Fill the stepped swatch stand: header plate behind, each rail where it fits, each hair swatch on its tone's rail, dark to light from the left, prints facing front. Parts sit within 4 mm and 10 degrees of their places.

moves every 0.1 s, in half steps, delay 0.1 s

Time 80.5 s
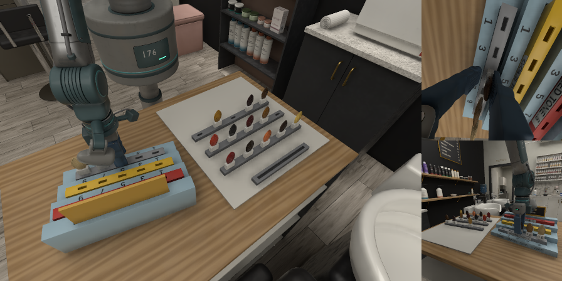C549 R441621336500600499537499407022e435480393

hold
hold
hold
R503478499
R503456497
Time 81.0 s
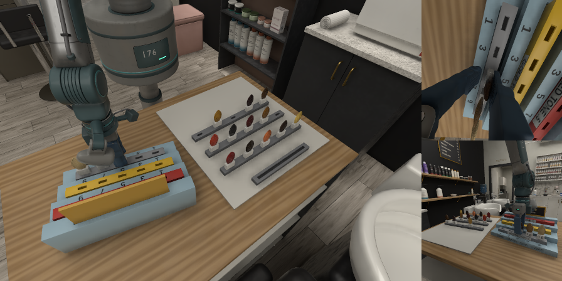C549 R441621337500600499537499407022e435480393

R503424499
R504404502
R519402506
R540420512500498500500
R569450522502496501500
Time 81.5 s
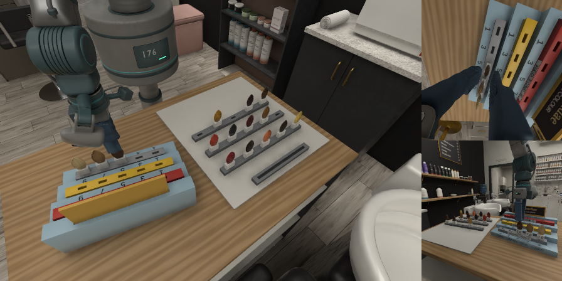C549 R443602336500600498537499407022e435467400

R592478529502494501500
R604496532500494500500
R606506533500494500500
R606508533501494498500
R604510530501494498500
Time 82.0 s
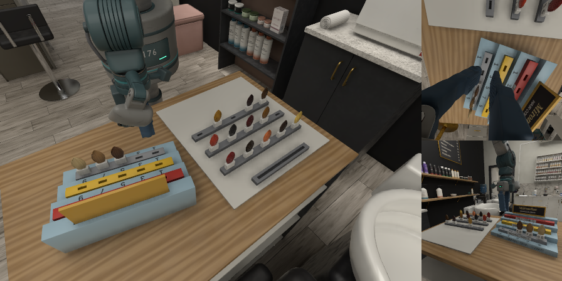C549 R467597343499600499542499409022e448463406

R604508530501494498500
R607508529500494500500
R607508529498494499500
R606510531499494497500
R604508530501494498500
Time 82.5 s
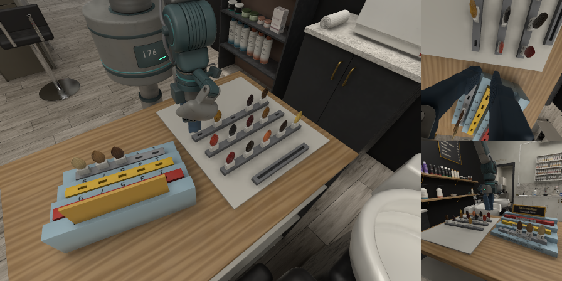C549 R495600351499600499546499411022e465467410

R605508528501494498500
R605510528501494498500
R604510530499494497500
R604508530499494497500
R604508530500494500500
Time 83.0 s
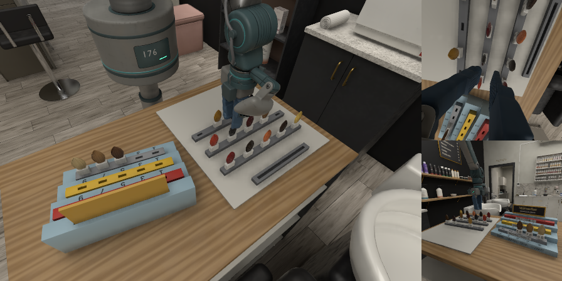C549 R524603358500600499551499414022e480474414

R605510528500494500500
R603510527499494497500
R600508526499494497500
R591506525501494498500
R568506519
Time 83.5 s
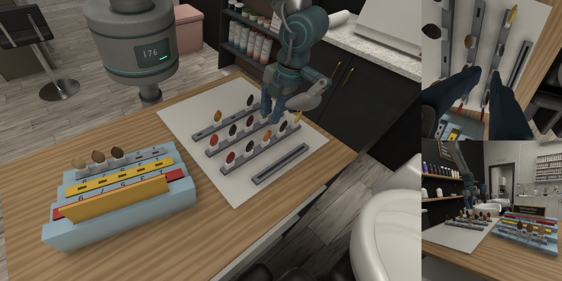C549 R552606366499600499556499417022e495486419

R540504512499498497500
R517500505
hold
hold
hold
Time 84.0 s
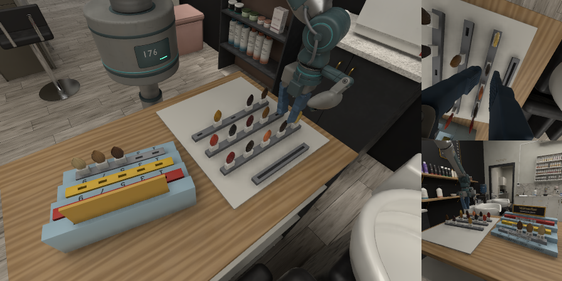C549 R563607369500600499558499418022e500493421

hold
hold
R494496500
R492494499
hold
hold
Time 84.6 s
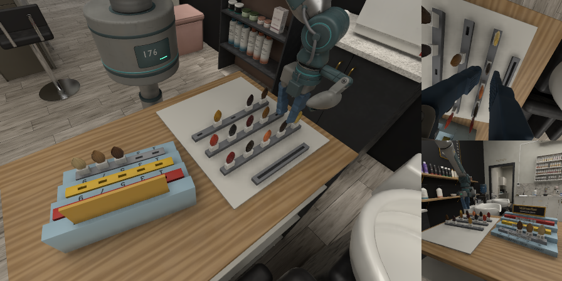C549 R563607368500600499558499418022e500492421

hold
R498510504
R498524504
R497542503
R497554501
R497560501
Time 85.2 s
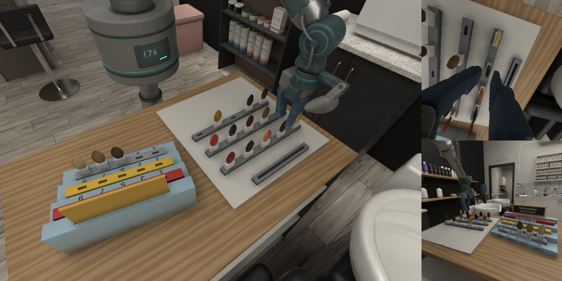C549 R563612369500600499558499418022e501496420

R497558503
R497546503
R497530501
R495514502
R493502506
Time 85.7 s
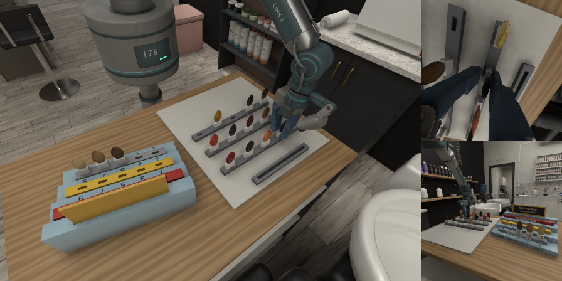C549 R563626369500600499558499418022e503506419

hold
hold
hold
R496498500500500500487
hold
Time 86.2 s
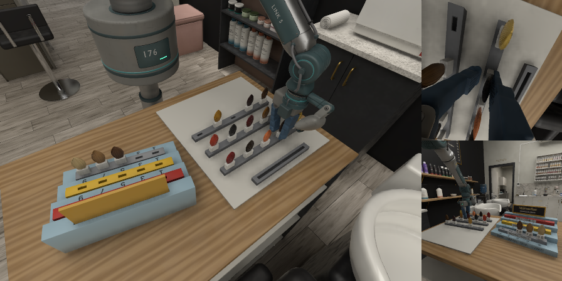C549 R563627369500600499558499418022e503506419

hold
R497496501500500500497
hold
R497496501500500500497
hold
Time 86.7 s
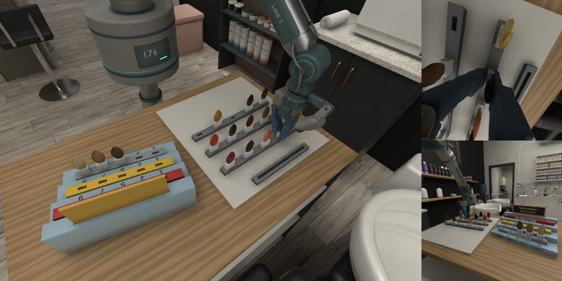C549 R562627369500600499558499418011e503506419

hold
R497480501
R497458501
R496430500
R487416499
R461422490500502500500
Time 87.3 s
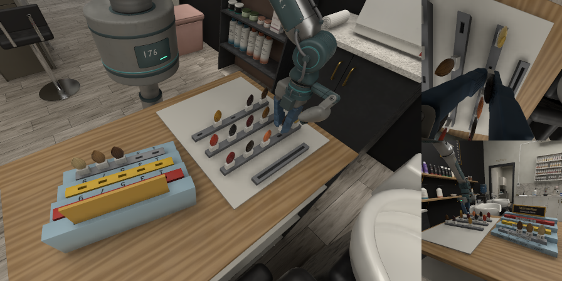C549 R562617369500600498558498418011e502499420

R427444483502504501500
R406464476502506501500
R398476475500508500500
R395482476500506500500
R395484476502506501500
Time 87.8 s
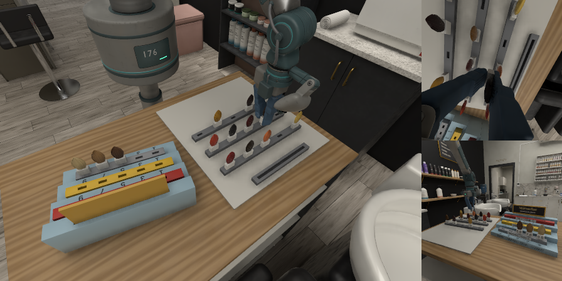C549 R541606364501600499554498416011e491482418

R395486476501506503500
R395488476499506502500
R395492476499506502500
R393496476502506501500
R395504476500506500500
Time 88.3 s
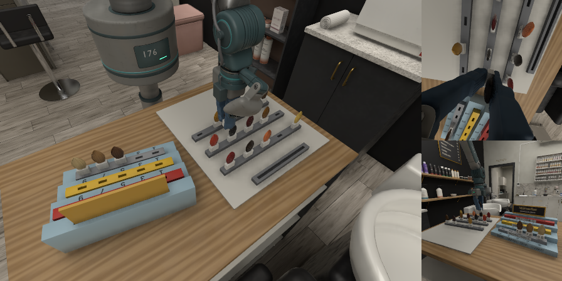C549 R513603357500600499549499413011e476472413

R397510477499508502500
R397516477499508502500
R397520477499506502500
R399522478499506502500
R399522478499506502500
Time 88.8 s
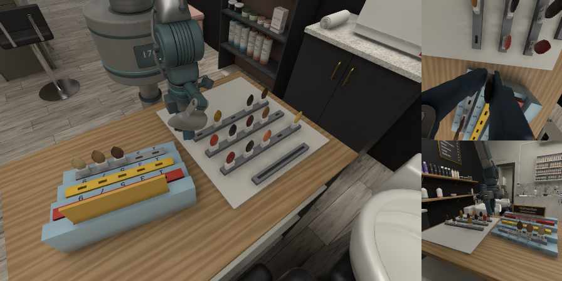C549 R485608349500600499544499410011e462470406

R399522478500506500500
R401522479500506500500
R404520480499506502500
R413518481499506502500
R438516488
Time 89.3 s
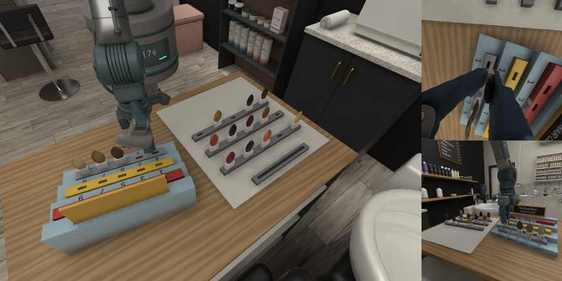C549 R459614342500600499538499408011e447473398

R466512494
R487504499
hold
hold
hold
hold
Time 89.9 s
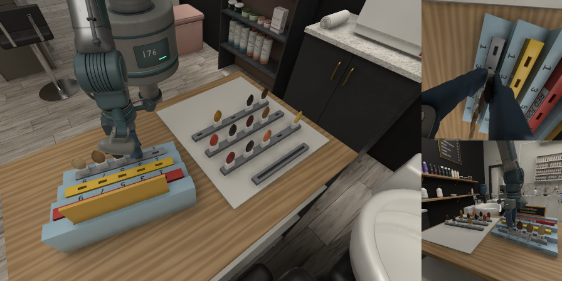C549 R452617341500600499537499407011e442475396

hold
R503498503
hold
R502498505
hold
R501496503
R501498503
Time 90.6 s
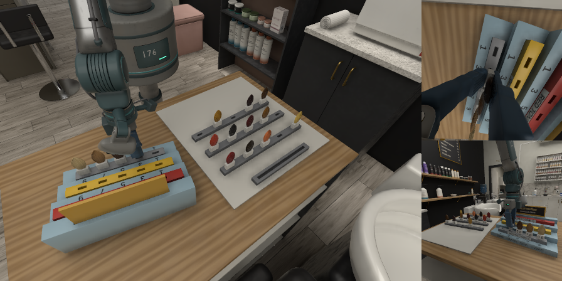C549 R452617341500600499537499407011e442475396

R498502504
R498506506
R498508504
R500508504
R501508503
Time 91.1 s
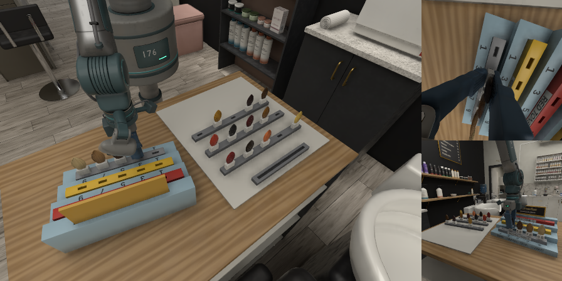C549 R452619341500600499537499407011e442476395

R501508503
R501508503
R500504504
hold
R501498503
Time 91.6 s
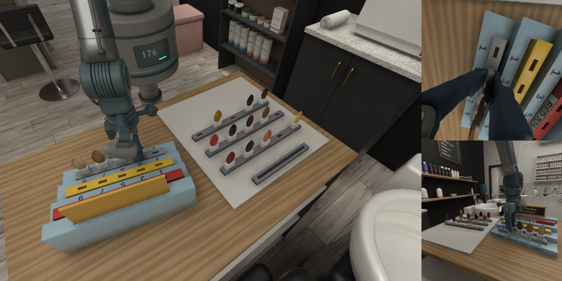C549 R452621341500600499537499407011e442478394

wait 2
R499498502499502502512
hold
R501496503500500500500
R500496504
hold
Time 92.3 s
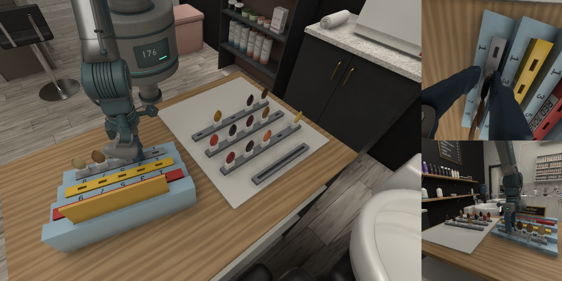C549 R452621341499600499537499407023e442478394

hold
hold
R501480498
R502458496
R503428499
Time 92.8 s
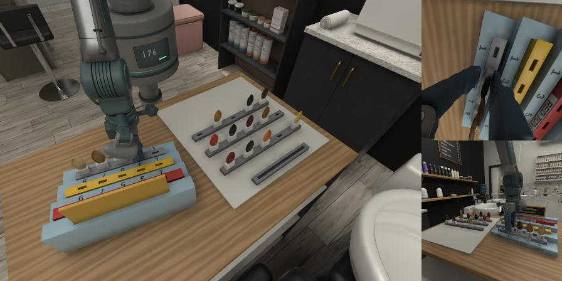C549 R452620341499600499537500407023e442478395

R505408504
R515404506500498500500
R530420512500496500500
R560446522500494500500
R587472531500492500500
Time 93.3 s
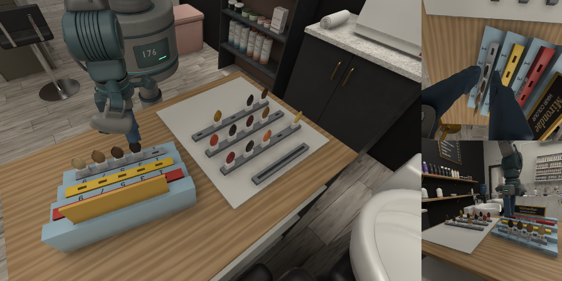C549 R455599342499600498538499408023e443464404

R600496537502490501500
R600512537502490501500
R598518536501490498500
R598518536499492497500
R600518537501492498500
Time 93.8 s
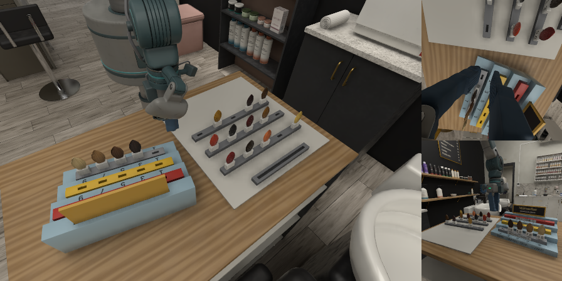C549 R481598350499600499546500411023e457463409

R600518535501490498500
R601518533501490498500
R598518534500490500500
R595516532498490499500
R585514531499492497500
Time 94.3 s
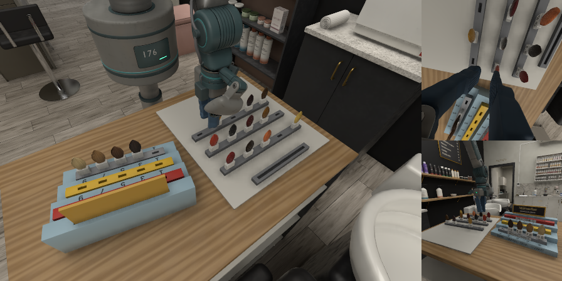C549 R508604359499600499553500415023e473469413

R562510523501494498500
R538506513501496498500
R517500505
R503498503
hold
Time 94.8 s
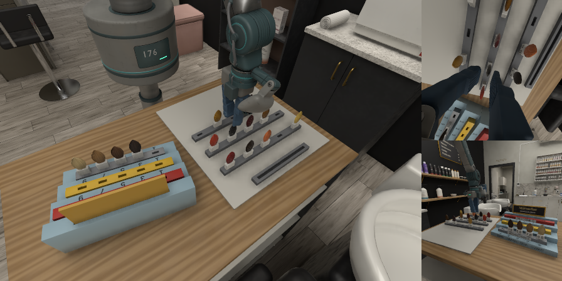C549 R523607364500600499557499418023e481473415

R497498501
hold
hold
R497498501
R496498500
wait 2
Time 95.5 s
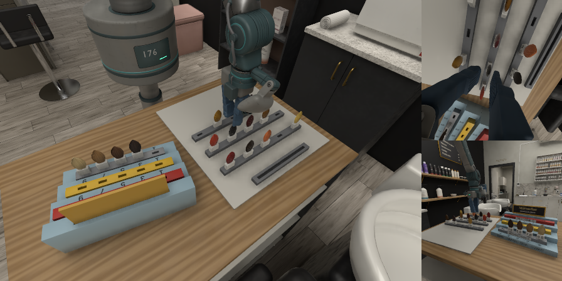C549 R522607364500600499557499418023e481473415

hold
R498510499
R499524497
R498542499
R498554499
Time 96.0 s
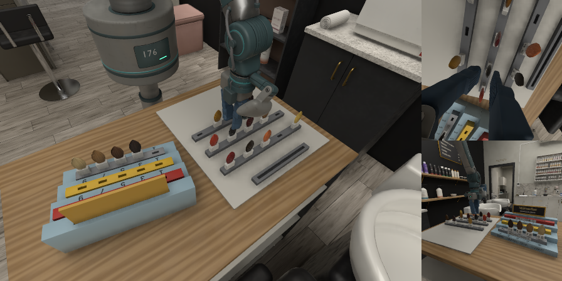C549 R522611363500600499557499418023e481475414

R497562501
R497558501
R498546504
R499530502
R496514505
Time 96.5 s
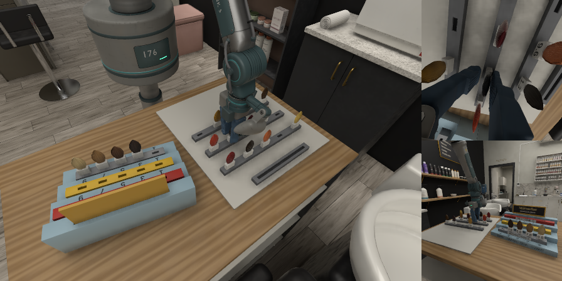C549 R522626363500600499557500418023e485486410

R495502507
hold
hold
hold
R497498501500500500486
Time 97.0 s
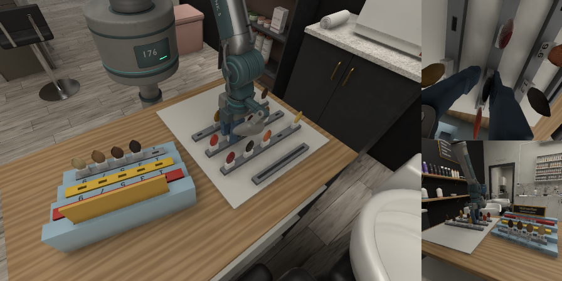C549 R522627364500600499557499418023e485487409

hold
hold
R499496502
R499496502500500500497
R499496502500500500497
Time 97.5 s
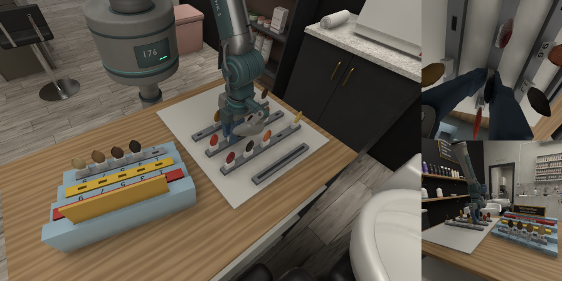C549 R522627364500600499557499418011e485487409

hold
hold
R499478502
R497456501
R496428500
R486414498
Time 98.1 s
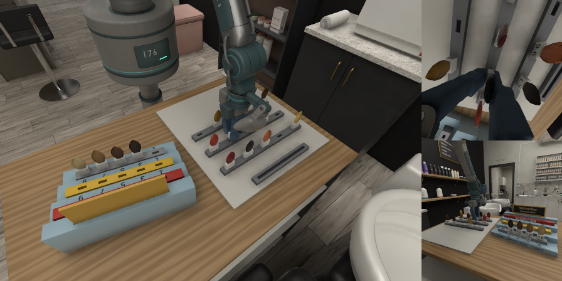C549 R522621364500600499557499418011e484484410

R455424488500504500500
R422450479500510500500
R402480470500512500500
R394500467502512501500
R392512469501512503500
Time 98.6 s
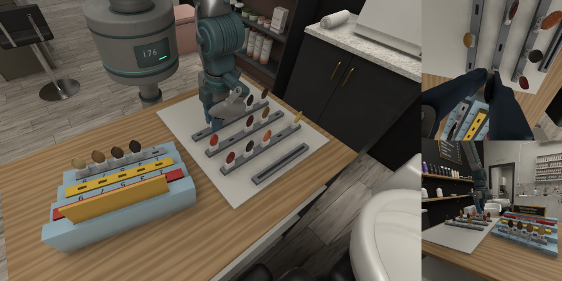C549 R505608358501600499552499414011e473471411

R393518471499512502500
R395520472499512502500
R395520472499512502500
R397518471499512502500
R407516475500510500500
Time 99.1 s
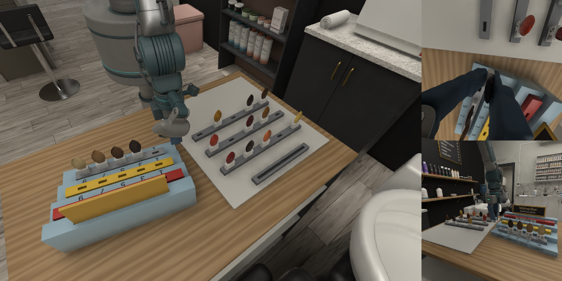C549 R476613350500600499542499409011e458472403

R433514483500508500500
R461512490499506502500
R486506498
R497500501
hold
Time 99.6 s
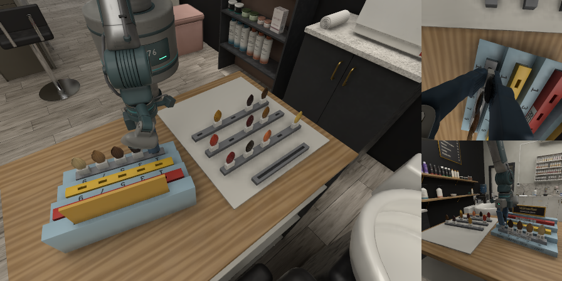C549 R463617346500600500537500407011e449475398

hold
hold
hold
R502496505
hold
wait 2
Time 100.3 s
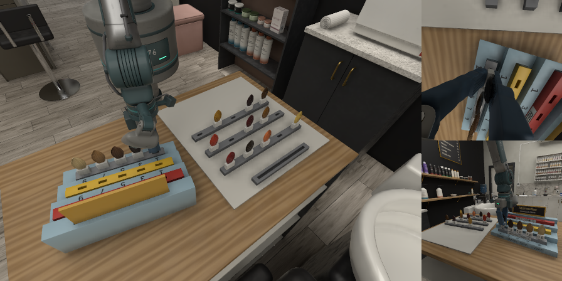C549 R463617346499600499537500407011e449474398

R501500503
R498502504
R498506504
R498508504
R501508503498498499500
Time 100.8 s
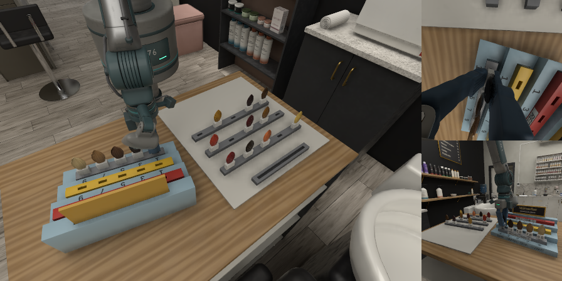C549 R463618346499600499537500407011e449475398

R501508503
R500508504500500500500
R500508504
hold
R500500504
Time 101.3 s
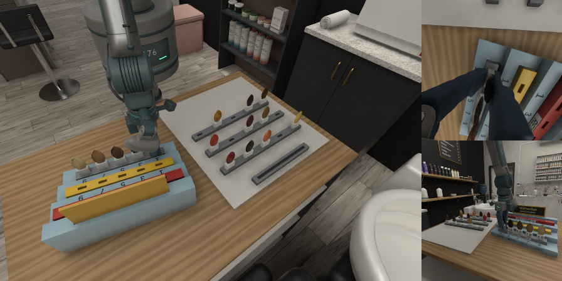C549 R463621346500600499537499407011e449477397

hold
hold
R501498503500500500511
hold
hold
hold
